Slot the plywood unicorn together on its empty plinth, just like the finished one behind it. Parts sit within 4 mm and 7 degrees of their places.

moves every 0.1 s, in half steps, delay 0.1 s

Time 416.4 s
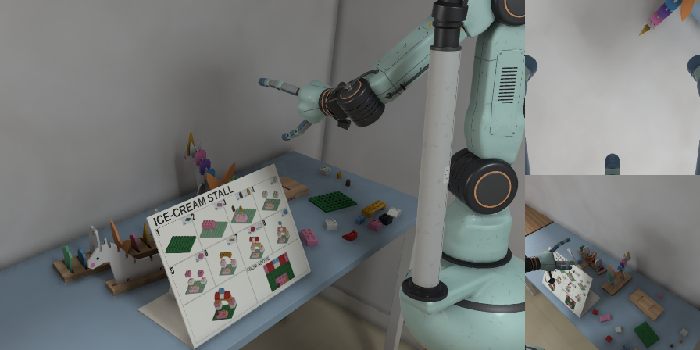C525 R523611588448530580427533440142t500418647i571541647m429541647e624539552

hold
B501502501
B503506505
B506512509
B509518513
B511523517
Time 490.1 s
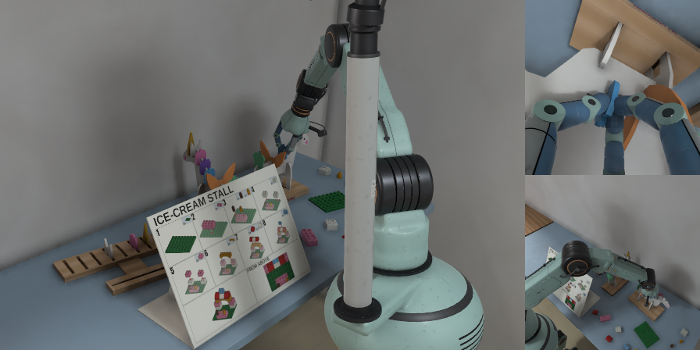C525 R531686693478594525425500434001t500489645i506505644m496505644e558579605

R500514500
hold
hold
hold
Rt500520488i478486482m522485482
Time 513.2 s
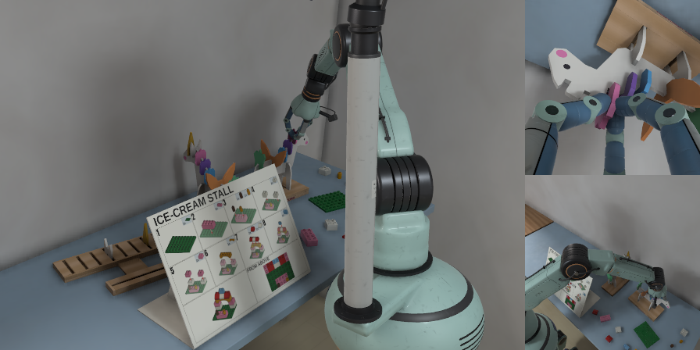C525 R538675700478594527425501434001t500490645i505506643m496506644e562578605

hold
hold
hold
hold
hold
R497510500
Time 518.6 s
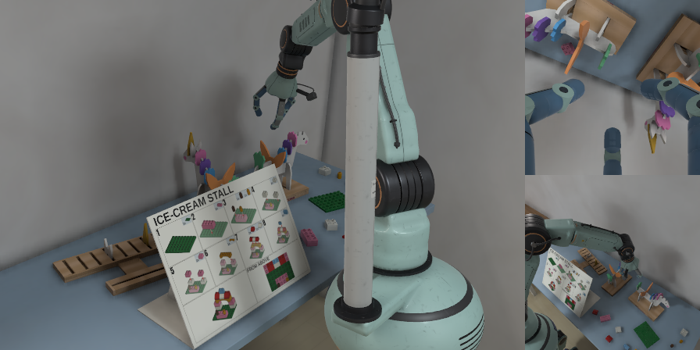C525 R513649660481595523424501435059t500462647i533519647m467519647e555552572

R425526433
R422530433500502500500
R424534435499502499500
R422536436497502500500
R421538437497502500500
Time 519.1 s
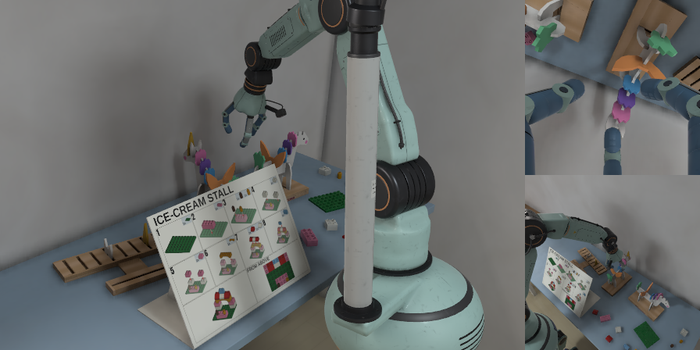C525 R492658641483596523423501436059t500462647i533519647m467519647e547552567

R424538437
R424542437497502500500
R425542439
R424544440
R423544443500502500500
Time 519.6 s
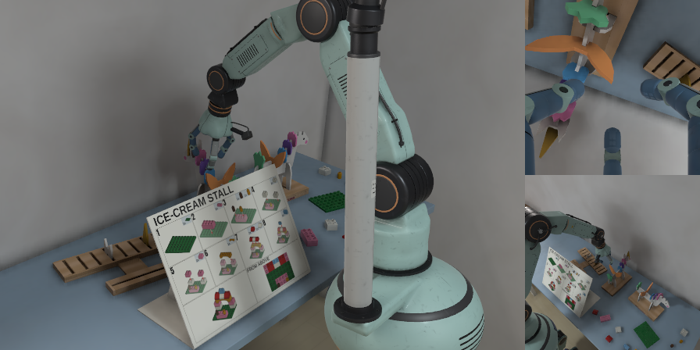C525 R471669624484596521422501438060t500462647i533519647m467519647e535557566

R422548442
R425548442497502500500
R425550442
R425548445
R425550445
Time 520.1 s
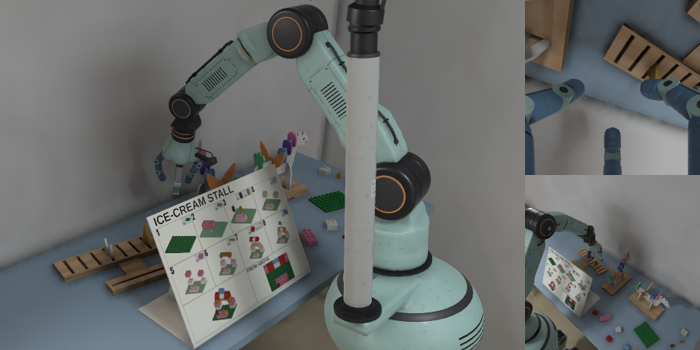C525 R451682608485597521421501439060t500462647i533519647m467519647e519568564

R425552445499500501500
R425554447
R426554449500502500500
R430556450
R435554455
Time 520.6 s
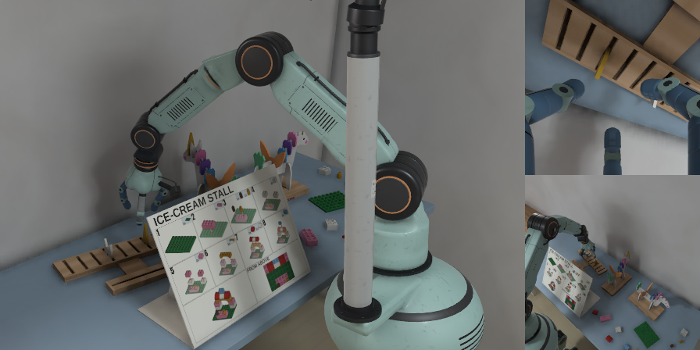C525 R430697593486597520420501440060t500462647i533519647m467519647e503584559

R447550468499500501500
R465540481
R483524491
hold
hold
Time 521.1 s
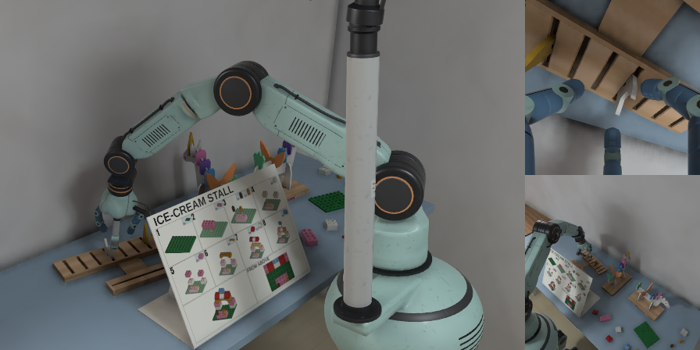C525 R420707587486597520420501440060t500462647i533519647m467519647e497594557

hold
hold
hold
R497516503
R494532508
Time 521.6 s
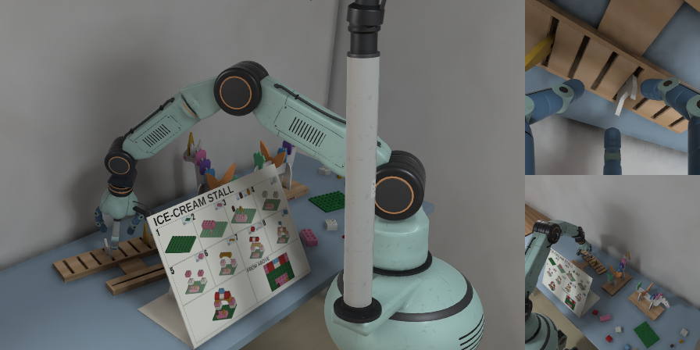C525 R420710587486597520420501440060t500462647i533519647m467519647e497595557

R493538510
R494534508t500506500i495497500m505497500
R497526506t500510500
R497518503t500505500
R499508501t500505500i495497500m505497500
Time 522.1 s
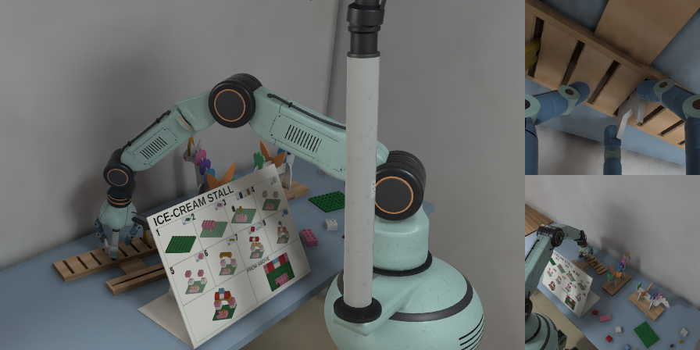C525 R419717589486597520420501440048t500470647i529516647m472516647e494602559

Rt500501500i499499500m501499500
Rt500504499i495497498m505497498
Rt500503499i495497498m506498498
Rt500504499i493497498m507497498
R500500500
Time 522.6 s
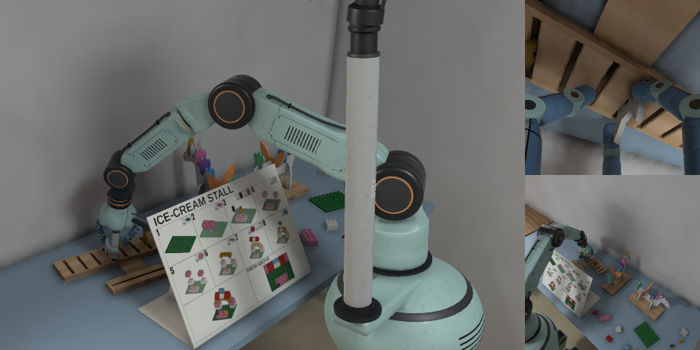C525 R419717589486597520420501440040t500475645i527514646m474514646e494602559

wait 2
R500498500
R500486500
R501472501
R510456510
R522444520
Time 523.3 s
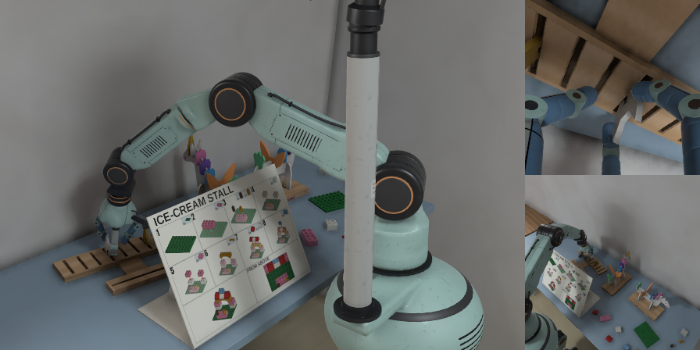C525 R419711590486597520420501440040t500475645i527514646m474513646e496598559

R537434536
R553432549501498499500
R560432557
R562436559
R566438564
